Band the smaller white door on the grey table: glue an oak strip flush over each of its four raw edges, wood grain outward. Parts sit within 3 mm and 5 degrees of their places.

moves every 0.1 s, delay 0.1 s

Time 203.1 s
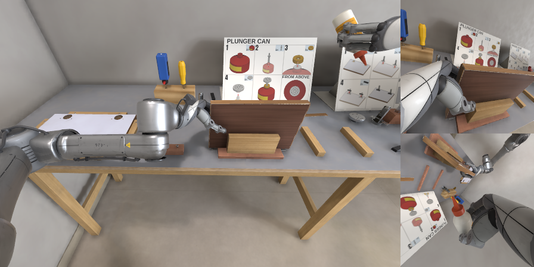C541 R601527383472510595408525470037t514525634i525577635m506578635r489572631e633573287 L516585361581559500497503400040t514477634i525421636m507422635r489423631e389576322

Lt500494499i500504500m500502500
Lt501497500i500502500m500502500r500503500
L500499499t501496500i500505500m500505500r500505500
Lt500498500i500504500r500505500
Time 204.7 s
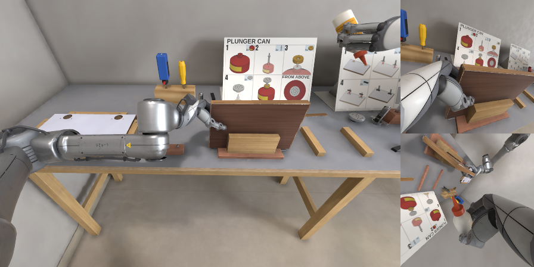C541 R601527383472510595408525470037t514525634i525577635m506578635r489572631e633573287 L516585362581559500497504400014t516466634i525436636m507436635r489437631e389576322

L499480500500500504500t503473490m499507497
L500465500501500507500t503473490i497516494e504457513
L500453500501500509500t503473489e507444514
L500448500500500510500t503472489e509438512
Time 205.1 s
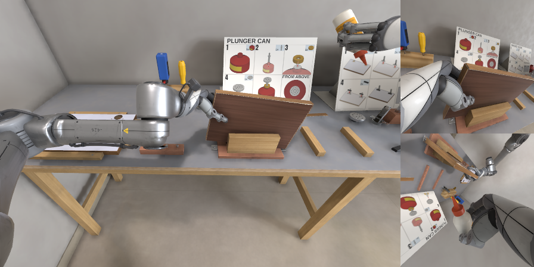C541 R601526383472510595408525470037t514525634i525577635m506578635r489572631e633572286 L516575362576565500497504400014t516466634i526436636m506436635r489437631e390566325

L503447499500500511500t503472489
L508448500501500513500t503473489i497517493
L516451500501500515500t503473489
L522454499500500516500t503473490
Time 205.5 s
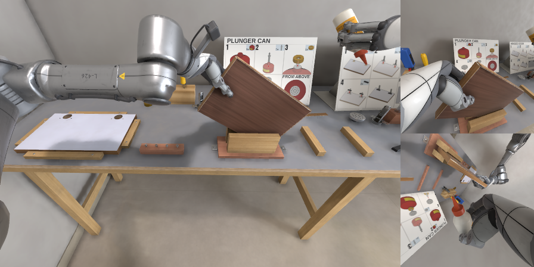C541 R601526383472510595408525470037t514525634i525577635m506578635r489572631e633572287 L519554363563578501497504400013t516466634i525436636m506436634r489437631e397540330

L527457498500500517500t503473490e550447507
L528464497501500517500t502473490e552452503
L528475497501500516500t502473489e552462501
L528485498501500516500t502472490m500506498e552471499
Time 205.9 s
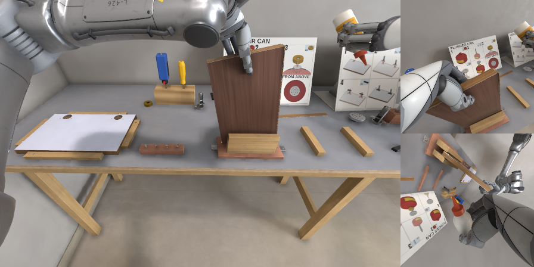C541 R601527383472510595408525470037t514525634i525577635m506578635r489572631e633572286 L530539362540591500495502400013t516466634i524436636m506436634r489437631e418517333

L528492499501500516500t502472489
L525496499501500514500t502472489
L520497498501500510500t502473489
L511498498501500506500t502473489
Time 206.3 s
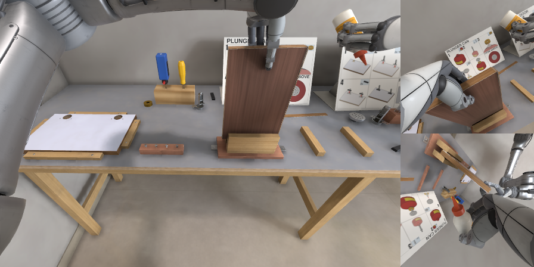C541 R601527383472510595408525470037t514525634i525577635m506578635r489572631e632572287 L541537362518598500495501400013t516466634i524436636m506436635r489437631e440506331

L503497499501500503500t502473489
Lt502473489
Lt502473489
Lt502473489
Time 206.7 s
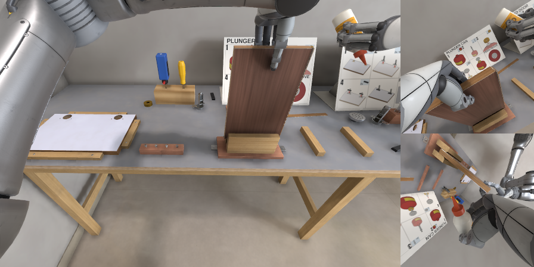C541 R601526383472510595408525470037t514525634i525577635m506578635r489572631e633572287 L544537362514599501495502400013t516466634i525436636m506436635r489437631e446504330

L499504498t502473489
L499517497501500500500t502473489
L499524498t502473489
L499521499501500500500t502473489
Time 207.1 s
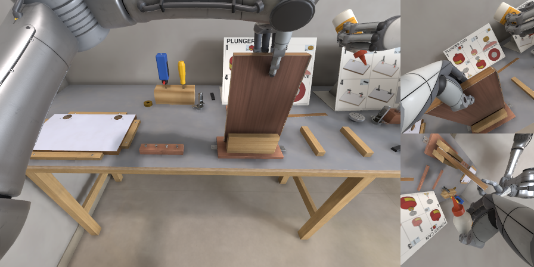C541 R601526383472510595408525470037t514525634i525577635m506578635r489572631e633572287 L544541362514599502495503400013t516466634i525436636m506436635r489437631e445506332

L499513498t502473489
Lt502473489
L498499498t501473489
Lt501473489
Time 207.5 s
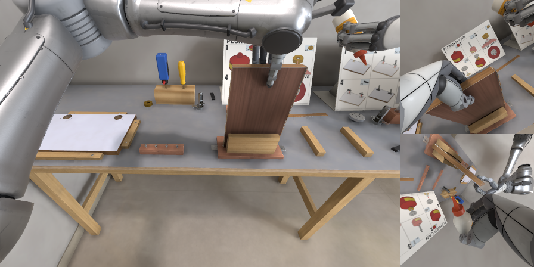C541 R601526383472510595408525470037t514525634i525577635m506578635r489572631e633572287 L544548362514599503495503400013t516466634i525436635m506436635r489437631e445510333

Lt501473489
L499500499t500485496i499509497m500503499r500502499
Lt500499500i500501500m500501500r500501500
Lt500501500i500499500m500499500r500499500
hold
